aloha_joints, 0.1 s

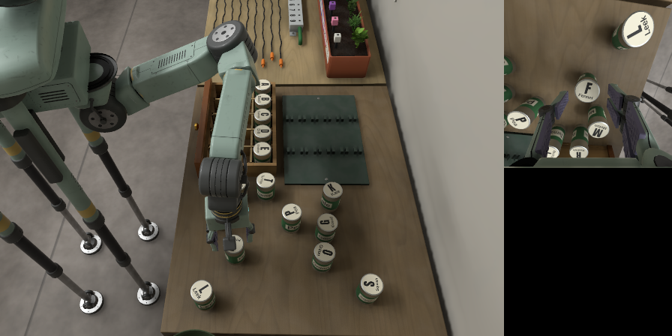R joints -1 111 84 107 68 90 -12, 485 -381 105, 0 1 -100, -100 10 0, 66. Torso joints 562. Base. Camera 481 -780 930, 8 57 -82, 98 -19 -3
[-0.016, 1.935, 1.465, 1.876, 1.191, 1.566, -0.209, 0.55, 0.562, 0.000, 0.000, 0.000]

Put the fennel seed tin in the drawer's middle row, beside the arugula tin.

[-0.021, 1.930, 1.467, 1.881, 1.199, 1.558, -0.210, 0.55, 0.562, 0.000, 0.000, 0.000]
